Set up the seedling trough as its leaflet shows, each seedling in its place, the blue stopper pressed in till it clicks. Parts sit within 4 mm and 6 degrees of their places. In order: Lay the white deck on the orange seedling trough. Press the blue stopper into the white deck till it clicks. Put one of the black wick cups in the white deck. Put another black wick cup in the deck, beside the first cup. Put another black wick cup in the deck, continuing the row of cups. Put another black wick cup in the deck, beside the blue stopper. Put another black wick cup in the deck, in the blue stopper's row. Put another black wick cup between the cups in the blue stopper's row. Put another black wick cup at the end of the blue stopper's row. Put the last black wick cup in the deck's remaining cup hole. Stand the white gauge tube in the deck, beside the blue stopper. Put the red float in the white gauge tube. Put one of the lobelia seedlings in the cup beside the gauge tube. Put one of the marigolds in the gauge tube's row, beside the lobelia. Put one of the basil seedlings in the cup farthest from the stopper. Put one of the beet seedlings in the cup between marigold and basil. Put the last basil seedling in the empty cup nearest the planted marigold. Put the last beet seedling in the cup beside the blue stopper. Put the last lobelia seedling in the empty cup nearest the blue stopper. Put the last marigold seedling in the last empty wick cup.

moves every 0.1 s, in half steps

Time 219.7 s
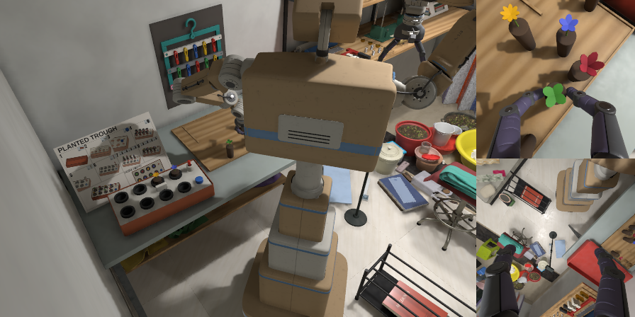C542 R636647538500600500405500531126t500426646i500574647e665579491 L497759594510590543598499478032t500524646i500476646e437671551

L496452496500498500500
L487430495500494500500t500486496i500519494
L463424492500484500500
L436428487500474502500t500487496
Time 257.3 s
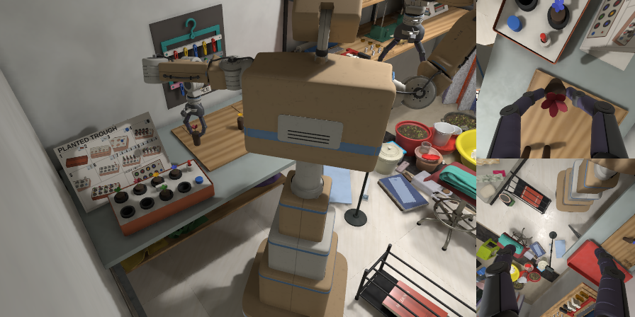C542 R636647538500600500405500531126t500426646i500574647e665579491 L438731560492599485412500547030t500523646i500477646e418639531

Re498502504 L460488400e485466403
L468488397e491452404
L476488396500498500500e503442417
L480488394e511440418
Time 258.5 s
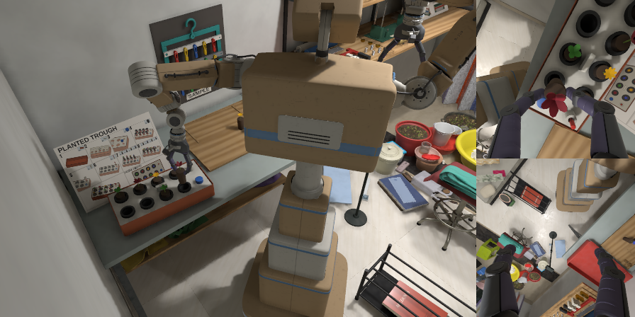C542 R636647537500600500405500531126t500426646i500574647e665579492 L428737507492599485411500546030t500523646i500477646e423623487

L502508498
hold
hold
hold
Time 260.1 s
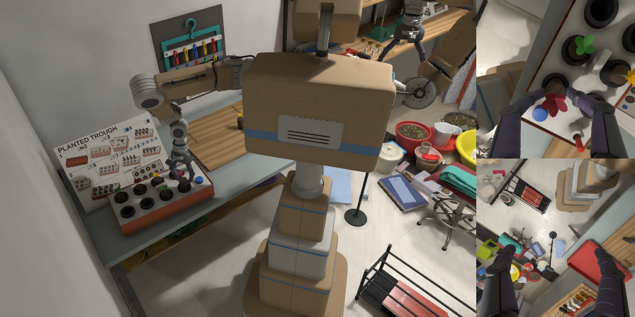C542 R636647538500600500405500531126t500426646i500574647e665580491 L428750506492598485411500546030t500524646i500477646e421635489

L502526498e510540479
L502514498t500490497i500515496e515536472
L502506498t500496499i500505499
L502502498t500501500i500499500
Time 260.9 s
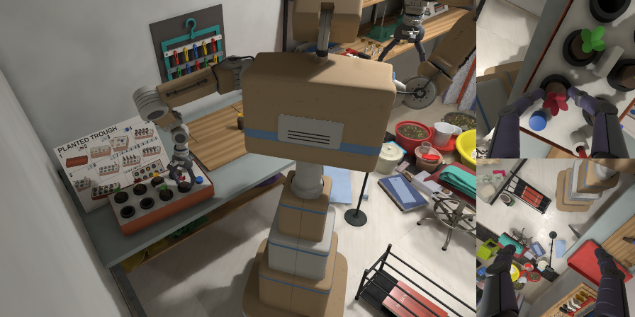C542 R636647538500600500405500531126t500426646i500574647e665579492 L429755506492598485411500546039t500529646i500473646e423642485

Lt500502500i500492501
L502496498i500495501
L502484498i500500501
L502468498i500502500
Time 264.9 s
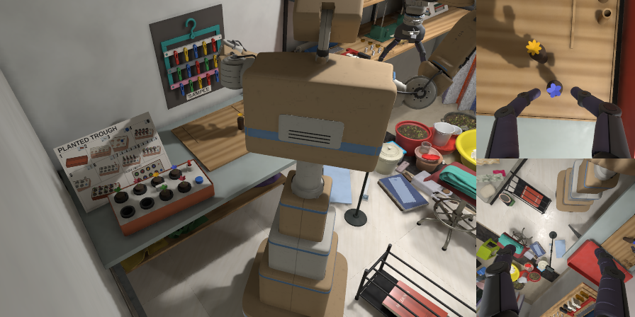C542 R637647538500600500405500531126t500426646i500574647e665579491 L509748617480595523577500564049t500533646i500467647e482650586

hold
hold
hold
L498498496
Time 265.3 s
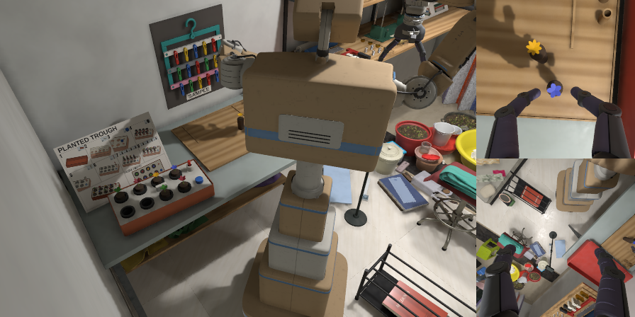C542 R637647538500600500405500531126t500426646i500574647e665579491 L509748617480595523577500564049t500533646i500467647e482650586

L496498496
hold
hold
L500500498
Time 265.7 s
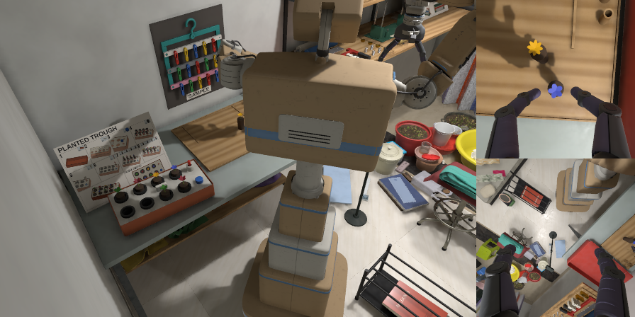C542 R637647538500600500405500531126t500426646i500574647e665579491 L508748617480595523577500564049t500533646i500467647e481650586

L498514498
L498532496502502500500
L498540496
L498540498t500495500i500505500
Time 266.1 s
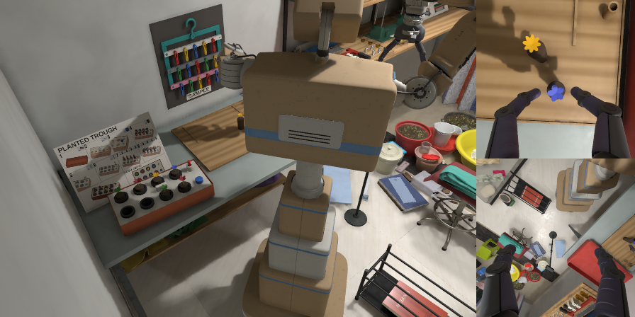C542 R637647538500600500405500531126t500426646i500574647e665579491 L508753617480595524577500564049t500533646i500467647e482654585

L498530498
L500520496t500495500i500505500
L500508498t500495500i500505500
Lt500495500i500505500
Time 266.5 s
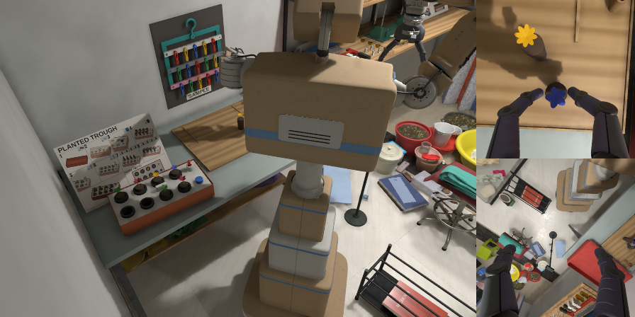C542 R637647538500600500405500531126t500426646i500574647e665579491 L508760617480595524577500564038t500527646i500473647e484657584

Lt500495500i500505500
Lt500499500i500502500
L500494498t500495499i500508498
L500488498t500490497i500515495
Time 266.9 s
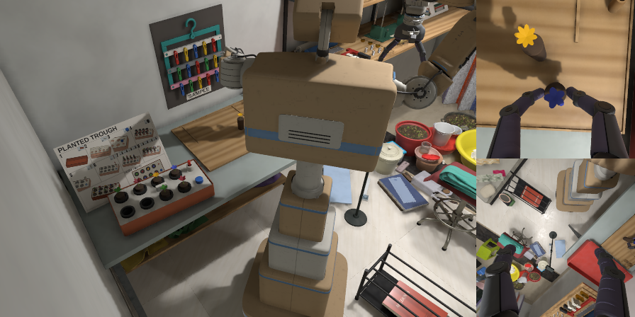C542 R637647538500600500405500531126t500426646i500574647e665579491 L508759617481595524577500564033t500525646i500475647e484657584

L498476498t500486495i500521492
L494450497500498500500i500520493
L487428493500494500500t500486495i500520493
L460420486500486500500
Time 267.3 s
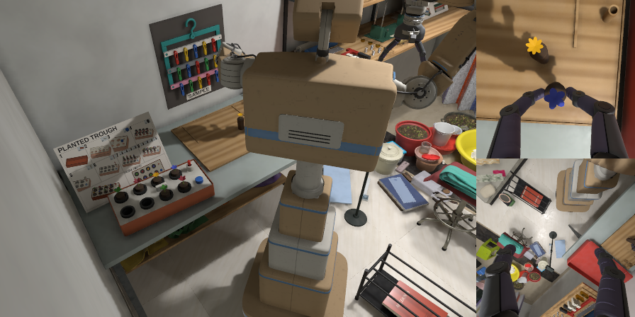C542 R637647538500600500405500531126t500426646i500574647e665579491 L507750617480595524576499565031t500523646i500476646e480652585

L431426480498476500500e446446500
L410446472498468500500e437450493
L400462467498464502500e436458487
L395476462498462502500e431470480
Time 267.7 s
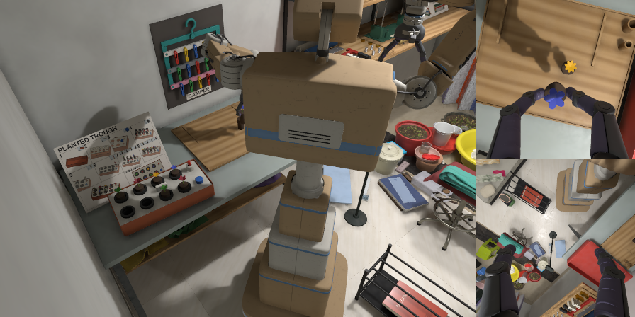C542 R637647538500600500405500531126t500426646i500574647e665580491 L490739611476595519561499579030t500523646i500476646e466642584

L397484457498460500500e428482472
L396488453500460500500e425490464
L398490451500460500500e429490460
L403490447498462500500e433492455
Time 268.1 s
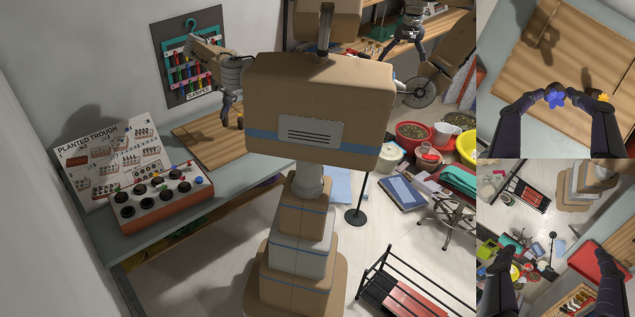C542 R636647538500600500405500531126t500426646i500574647e665579491 L470736603472595513539499592030t500523646i500476646e449638576

L405490442498462502500e432498449
L409490440500462502500e433498443
L408488436500462502500
L414488433498462500500
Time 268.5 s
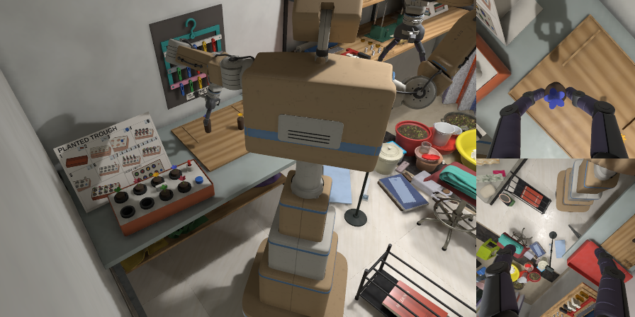C542 R636647538500600500405500531126t500426646i500574647e665579491 L447735589470595503508499600030t500523646i500476646e434638562

L417490429498462500500
L419490423500462500500
L422488418500462502500
L428490416500462502500
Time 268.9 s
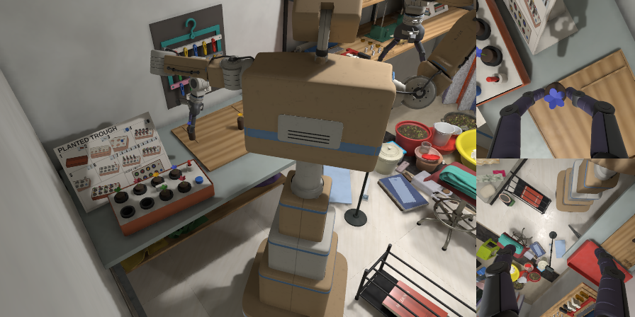C542 R636647538500600500405500531126t500426646i500574647e665580491 L430733573470595494480500598030t500523646i500476646e422638544

L430490413498462500500e468498415
Re498500504 L436490411498462500500e477482418
L437488406500462502500e483470423
L441488404500462502500e492458426
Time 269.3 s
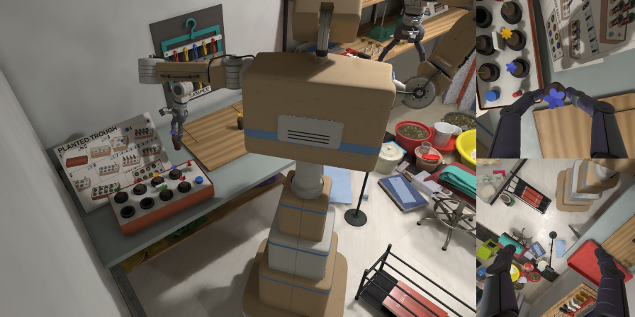C542 R636647538500600500405500531126t500426646i500574647e665579491 L415732554473595486453500588030t500523646i500476646e417635525

L447488403500462502500e497450436
L450488399500462502500e501460436
L454488400500462500500e504470429
L458490396500462500500e508476427
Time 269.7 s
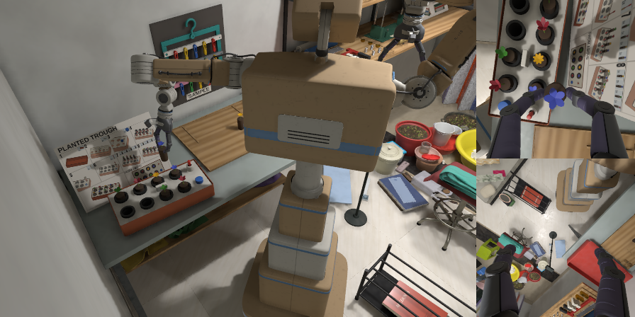C542 R636647538500600500405500531126t500426646i500574647e665579491 L404730533478595479430500572030t500523646i500476646e417626510

L464490391500462500500e512482428
L468490393500462500500e516482428
L472490393500462500500e519484433
L474494392500462500500e519490439
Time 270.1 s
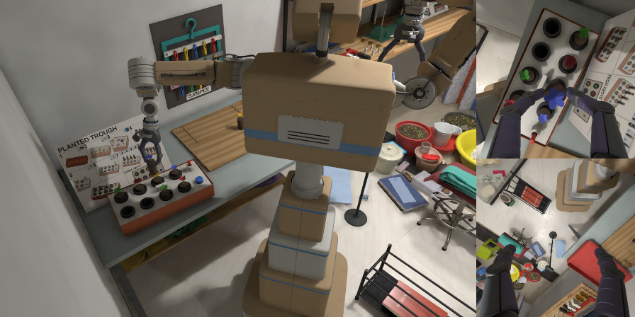C542 R636647538500600500405500531126t500426646i500574647e665580491 L398729514484595474415500553030t500523646i500476646e420623495

L475502390500462500500e520498443
L483514399500466500500e515510456
L488526415500472500500e510520467
L491534443498480502500
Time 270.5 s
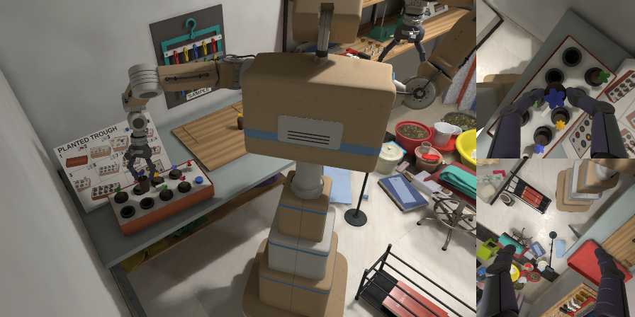C542 R636647537500600500405500531126t500426646i500574647e665580492 L393732490492595471404500526030t500523646i500476646e423624485

L497534470498490502500
L501524490
L502512498500500500500
hold
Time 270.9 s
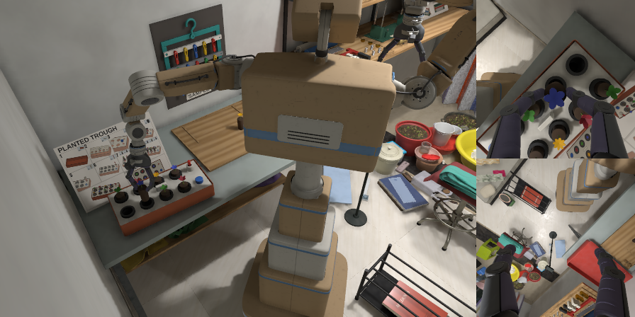C542 R636647538500600500405500531126t500426646i500574647e665580492 L393738486493595469402500522030t500523646i500476646e423629484

L502498500
hold
hold
hold
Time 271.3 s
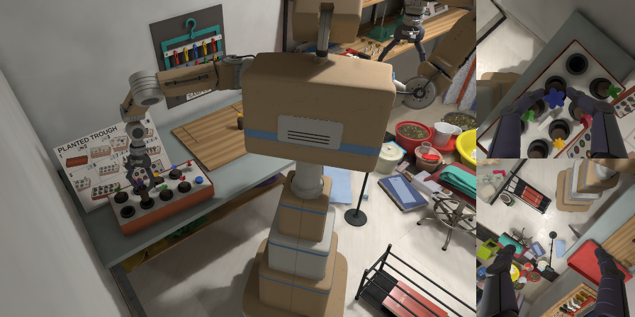C542 R636647537500600500405500531126t500426646i500574647e665580492 L393738486493595470402500522030t500523646i500476646e423629484

hold
L504498500
L506498499
hold
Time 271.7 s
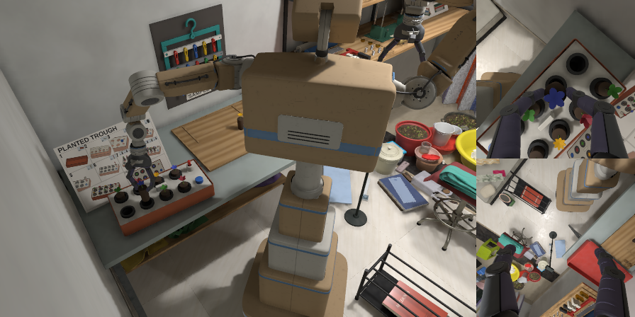C542 R636647538500600500405500531126t500426646i500574647e665580492 L393738486493595470402500522030t500523646i500476646e423629484

hold
hold
L502512496
L501530492
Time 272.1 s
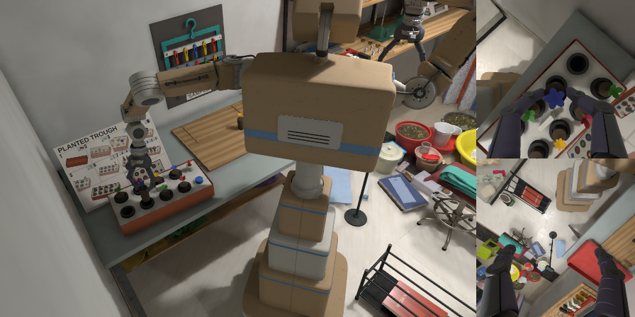C542 R636647538500600500405500531126t500426646i500574647e665580492 L393739486493595470402500522030t500523646i500476646e423630484

L499546494
L500552496
L502550498
L502542500
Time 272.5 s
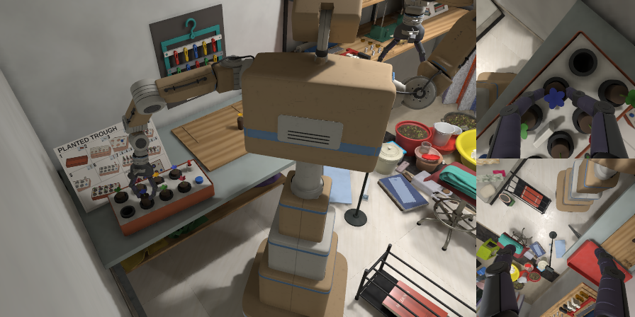C542 R636647538500600500405500531126t500426646i500574647e665580492 L393750485493595470402500522030t500523646i500476646e422638487

L502528500
L502514500t500490497i500515496
L504506498t500496499i500505499
Lt500501500i500499500
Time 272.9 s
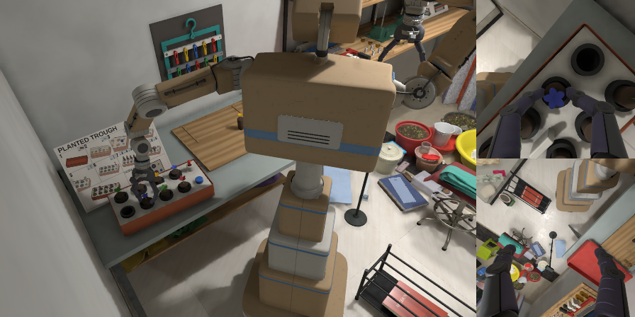C542 R636647538500600500405500531126t500426646i500574647e665580491 L393755485493595470402500522031t500523646i500476646e421642488

L502498498t500503500i500497500
Lt500505500i500495500
Lt500507500i500494500
Li500493500
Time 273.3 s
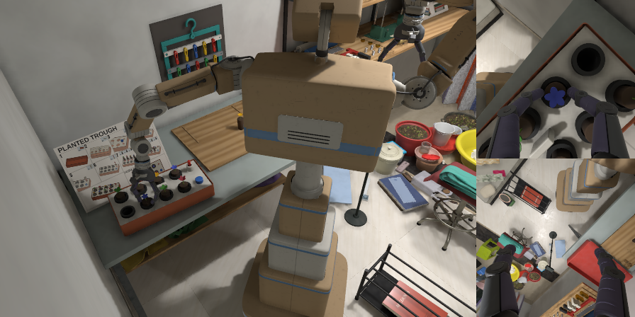C542 R636647538500600500405500531126t500426646i500574647e665580492 L393755485493595470402500522040t500529646i500472646e421643488

Lt500502500i500494500
Li500499500
L502486500
L500470500e503480490
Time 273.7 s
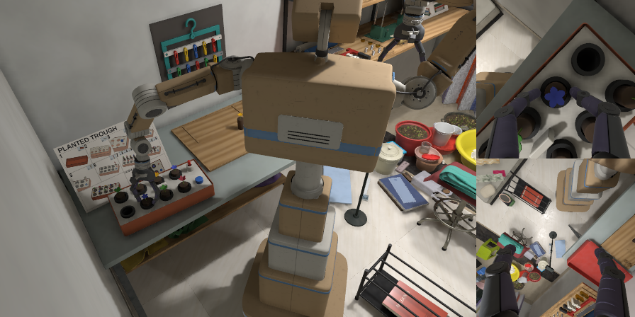C542 R636647538500600500405500531126t500426646i500574647e665580492 L393754485493595470402500522047t500531646i500468646e421642488

L502446502
L503430510500504500500t500502500i500499500
L508432535500516500500
L511446565500526500500
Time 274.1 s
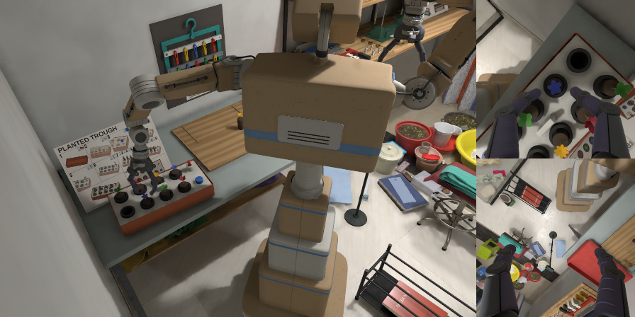C542 R636647537500600500405500531126t500426646i500574647e665580491 L393742488491595470404500527048t500532646i500468646e422632486

L516470587498534500500
L521492594498538500500e483500548
L523502594498540500500e484512552
L525502594498540500500e484512558
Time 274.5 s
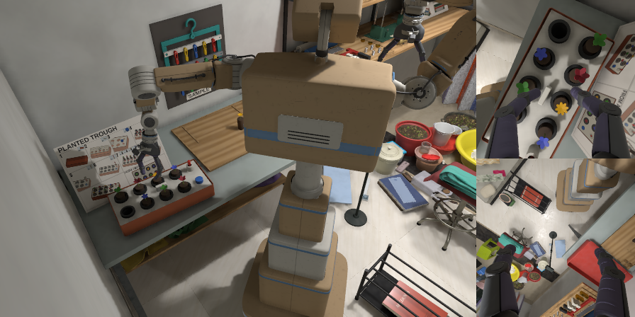C542 R636647538500600500405500531126t500426646i500574647e665580492 L396739505484595472412500548049t500533646i500468646e419630496

L528502591498538500500e486512568
L530502589498538500500e490510568
L532502591498540502500e492516571
L534502589500540502500e496516567
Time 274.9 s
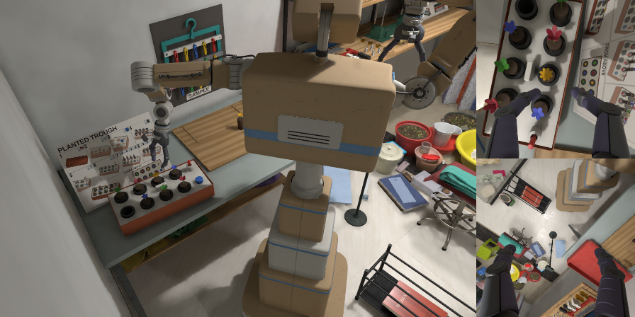C542 R636647538500600500405500531126t500426646i500574647e665580491 L402740528475594477432500574049t500533646i500468646e416632510

L538502590500538502500e502516572
L540502586500538502500e504516572
L542502584498540502500e509518576
L546500585498540502500e511518575
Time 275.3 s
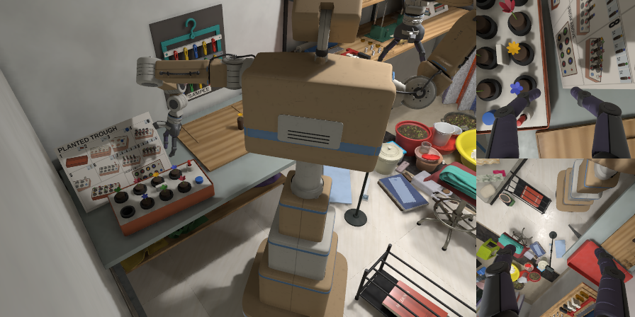C542 R636647538500600500405500531126t500426646i500574647e665580491 L410741547468593484457500590049t500533646i500468646e417636525

L548500583500538502500
L551502581500538502500
L553502579500540502500
L557502578500540502500
